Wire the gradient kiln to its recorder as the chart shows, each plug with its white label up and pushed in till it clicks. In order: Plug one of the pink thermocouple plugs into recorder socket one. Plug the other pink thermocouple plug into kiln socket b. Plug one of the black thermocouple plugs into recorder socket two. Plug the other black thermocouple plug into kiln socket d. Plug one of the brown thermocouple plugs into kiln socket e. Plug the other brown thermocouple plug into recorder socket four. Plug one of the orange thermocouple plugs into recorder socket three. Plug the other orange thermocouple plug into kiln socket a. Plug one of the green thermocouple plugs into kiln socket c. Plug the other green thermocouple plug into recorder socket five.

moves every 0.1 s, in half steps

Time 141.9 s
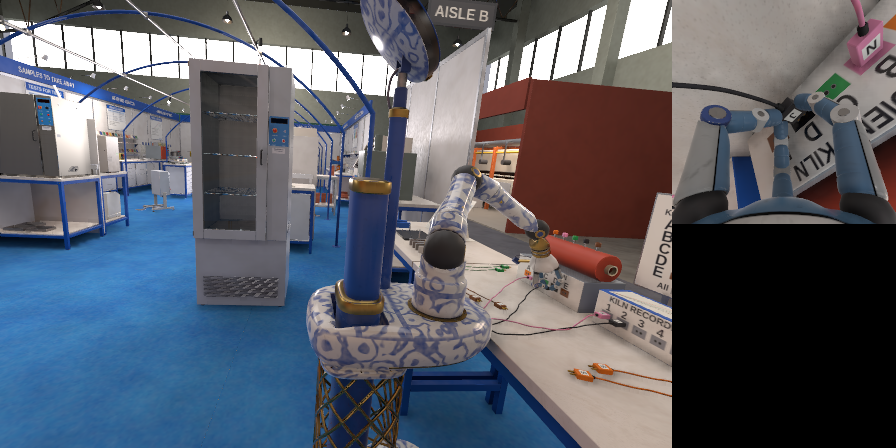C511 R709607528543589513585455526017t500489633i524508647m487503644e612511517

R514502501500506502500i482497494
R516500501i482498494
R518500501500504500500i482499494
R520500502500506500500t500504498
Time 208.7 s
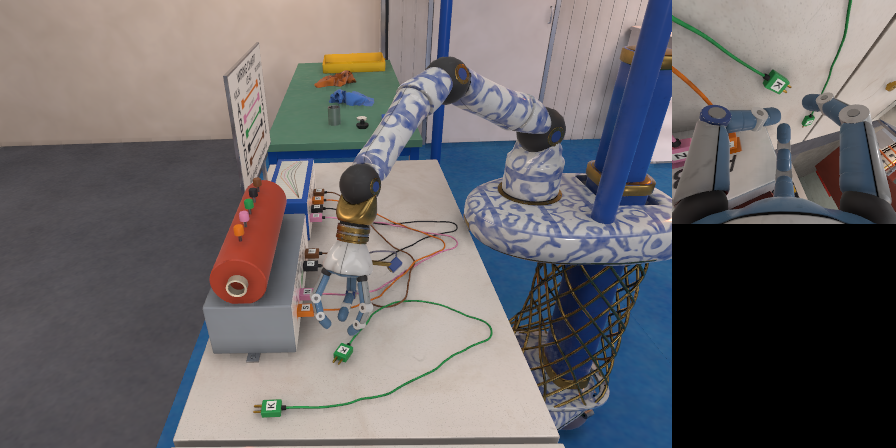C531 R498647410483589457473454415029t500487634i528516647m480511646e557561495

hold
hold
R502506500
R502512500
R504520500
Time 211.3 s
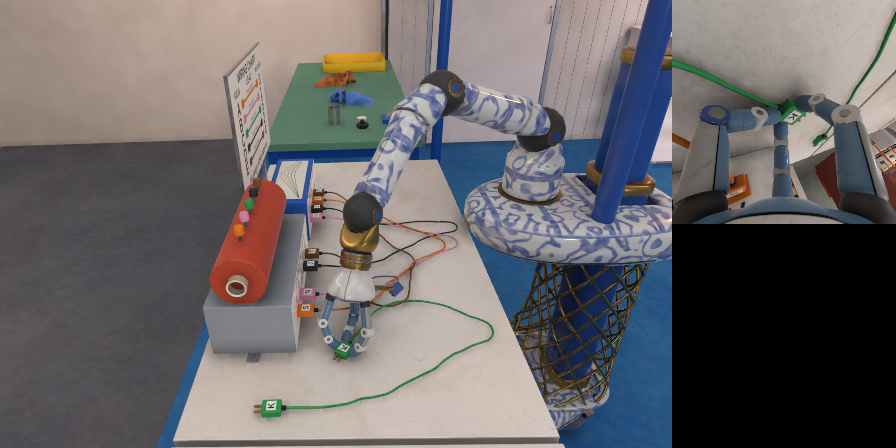C531 R500662411483589457473454416018t500487634i523510646m487503644e555568494

R500492502i485497495m517494489
R502480504500502498500
R502462508500508498500
R504452512500514500500
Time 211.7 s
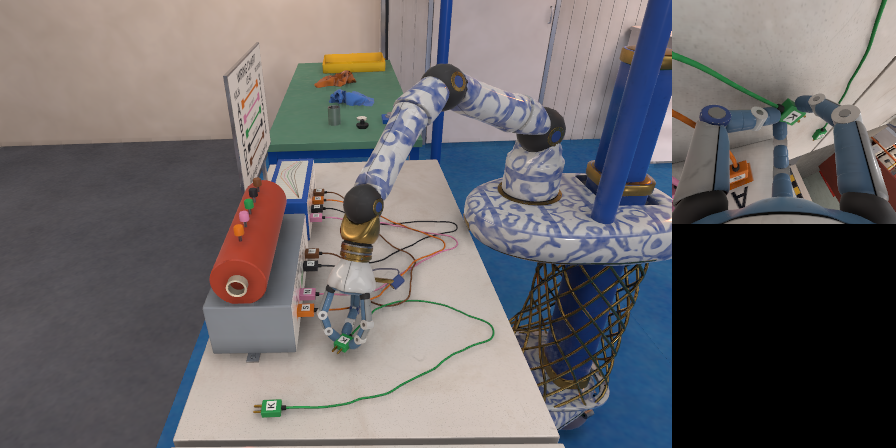C531 R500657412481589458469454417018t500487635i522510646m486502643e556564495

R504450520500522500500
R507456530500530500500
R507464542502534500500
R509472550502536500500
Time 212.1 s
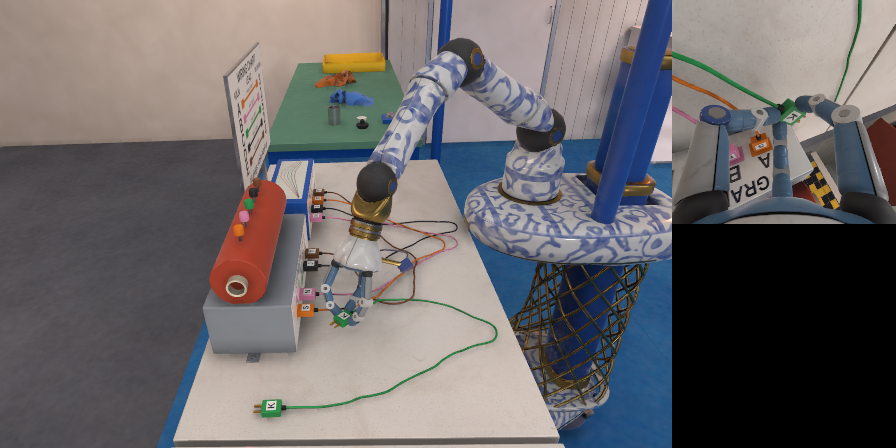C531 R501649418474589462455454424018t500487635i522510646m486502643e563553495

R509480556500536500500
R509488558500536500500
R507492558502536500500
R507496556502536500500
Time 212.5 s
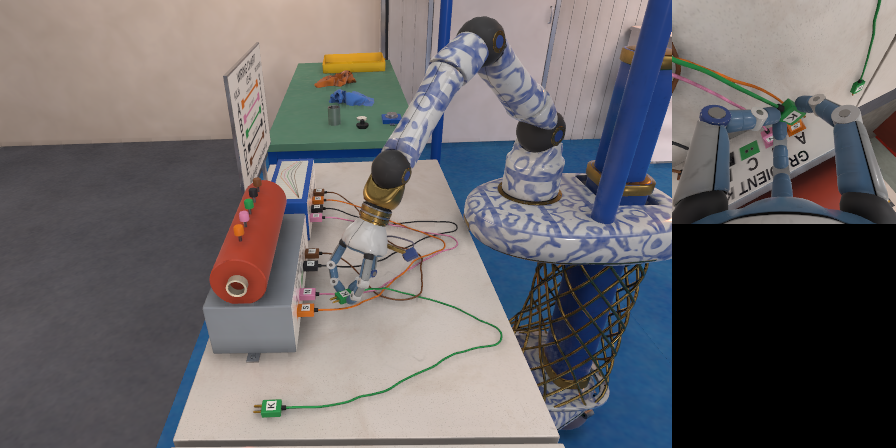C531 R502646432463588471434453441018t500487635i522510646m486501643e573543494

R507498558502536500500
R505502558502536498500
R499504556502536498500
R493508556502536500500
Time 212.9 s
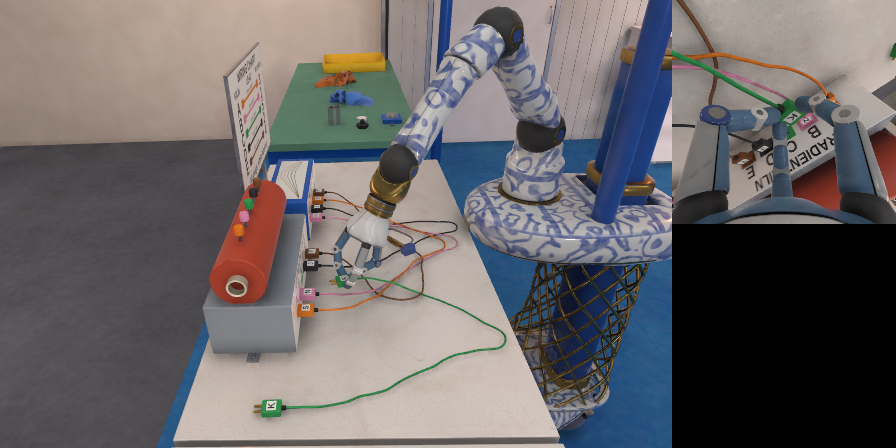C531 R502646445458589482421454460018t500487635i522510646m486501643e580539492

R483512550502534500500
R473516543502532500500
R461522527502526500500
R456524513502518500500
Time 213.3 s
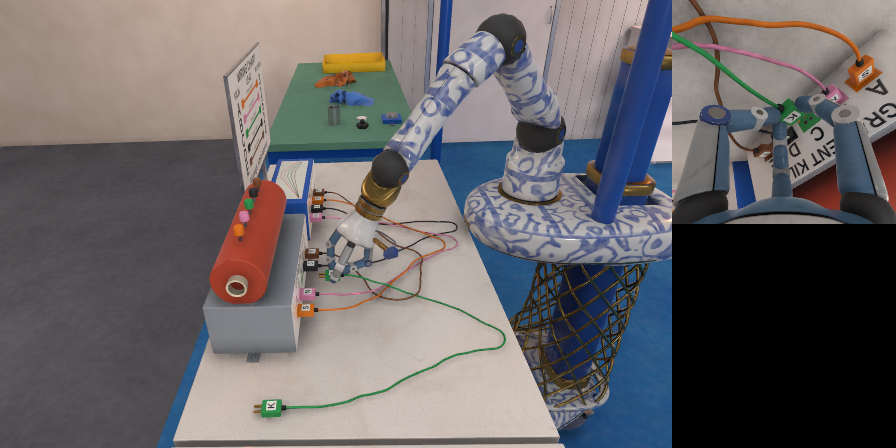C531 R496650452455589492414454477018t500487635i522510646m486501643e580541487

R462520505
R474512503
R488504502
R496502500
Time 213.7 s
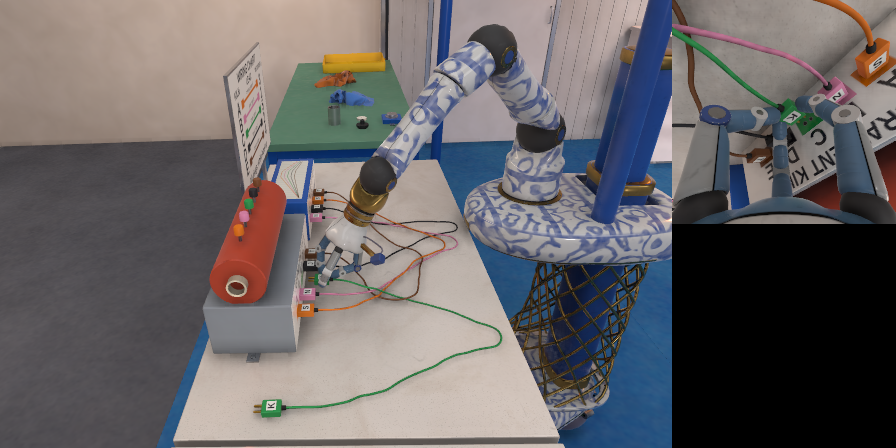C531 R491653453455589494413455479018t500487635i522510646m486501643e576546486

hold
hold
R500498500
R496496500
R490496500502498498500
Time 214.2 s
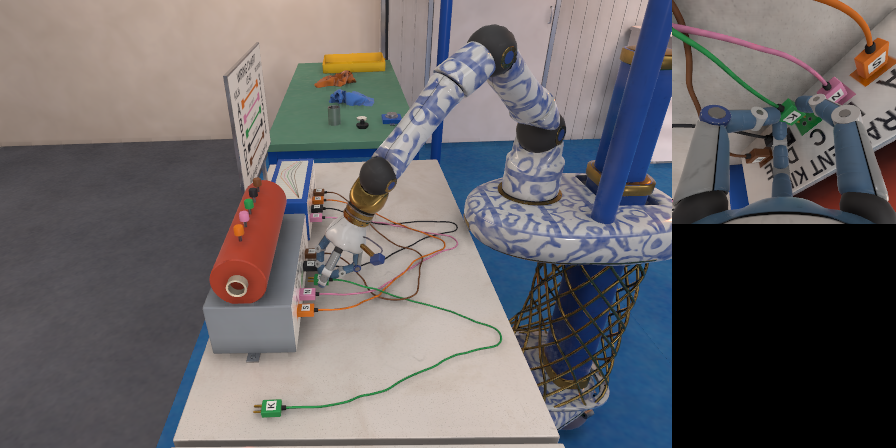C531 R491652453455589494413454479018t500487635i522510646m486501643e576546486

R488496500502498496500
R488496502502498496500
R490498502502498498500
R490500500
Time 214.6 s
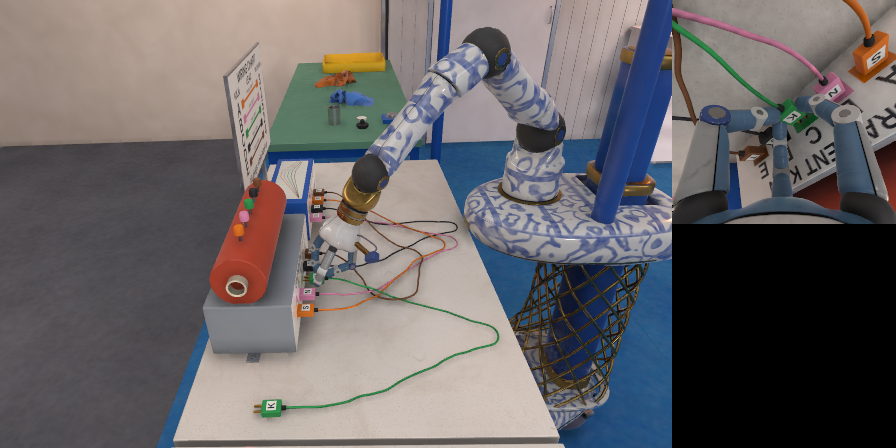C531 R488652453457590494413457477018t500487635i522510646m486501643e573547487

R490500500
R490500500500502502500
R488498500500504504500
R486498500500506504500
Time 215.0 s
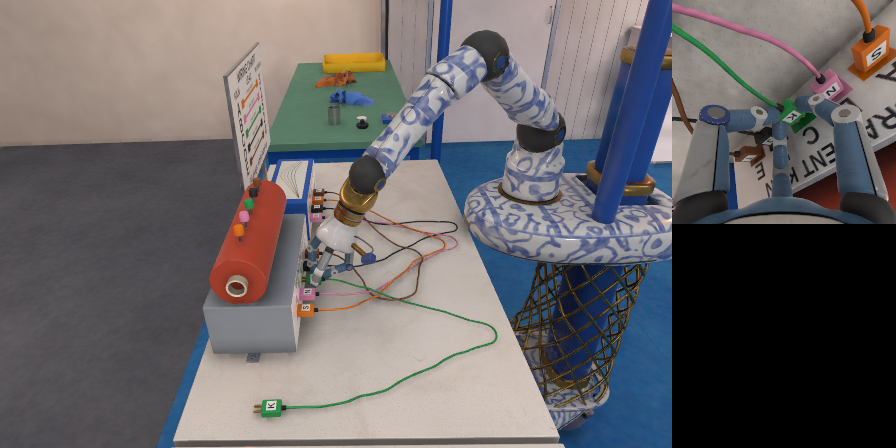C531 R487652453456590495413456477018t500486635i522510646m487501643e572548486

R486500500500506502500
R486500500500506500500
R484498500498506500500
R482500500498506500500i485499495
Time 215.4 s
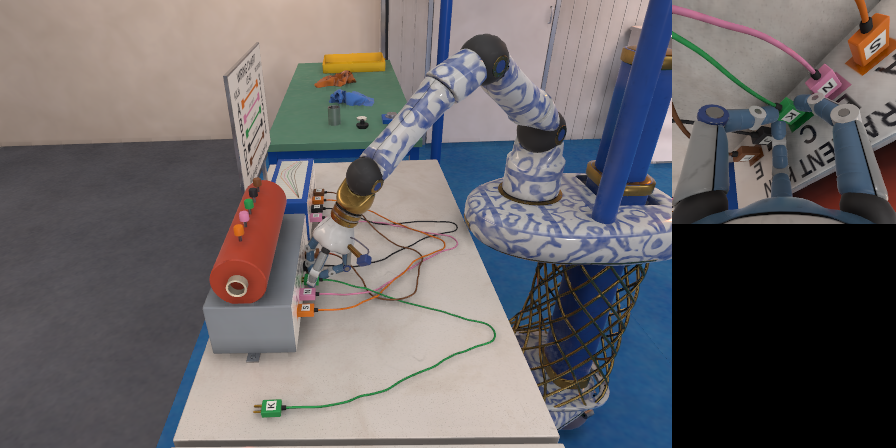C531 R485652453456590497412456481019t500484635i523508646m487500643e572550485

R480500502500506500500m516498491
R478500502t500505498i485501496
R486500502
R494500500500498502500
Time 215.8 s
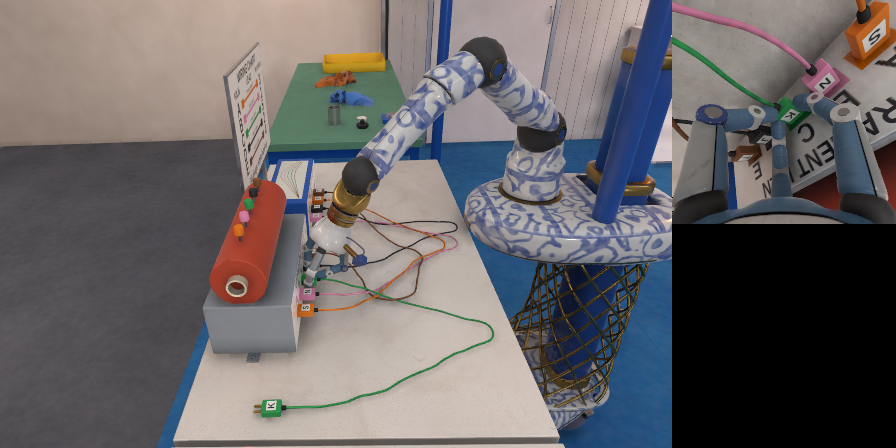C531 R483652453457590498411457483019t500484635i523507646m487499642e571551485

R500502500500496504500
R504500502500494504500
R506500502
R504500502500498502500i485499495
